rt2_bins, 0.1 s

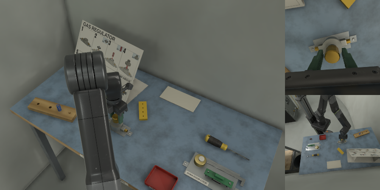R 534 -189 73, -1 0 -100, -92 -39 0, 46. Base. Camera -174 10 1010, 62 -29 -73, -42 -91 0

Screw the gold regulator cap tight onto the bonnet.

0 128 128 128 128 128 149 148 128 128 128
